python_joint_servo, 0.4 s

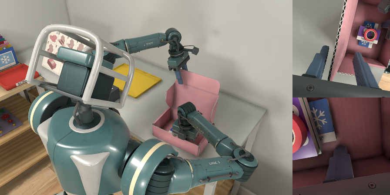R joints 69 34 -79 105 -110 92 66, 438 -117 15, 6 0 -100, 5 -100 1, 0. L joints 109 7 -97 51 -65 84 -44, 587 -2 253, 9 -26 -96, -100 -4 -8, 44. Torso joints 328. Base. Camera -295 -470 882, 63 49 -60, 60 -80 -2
right.servo_j([1.202, 0.602, -1.379, 1.840, -1.926, 1.610, 1.151])
right.gripper.move(0.000)
left.servo_j([1.901, 0.114, -1.690, 0.881, -1.139, 1.468, -0.773])
left.gripper.move(0.044)
torso.move(0.328)
base.move(0.000, 0.000, 0.000)

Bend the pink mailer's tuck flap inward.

right.servo_j([1.188, 0.601, -1.390, 1.832, -1.939, 1.593, 1.149])
left.servo_j([1.903, 0.117, -1.694, 0.894, -1.149, 1.454, -0.767])
left.gripper.move(0.004)
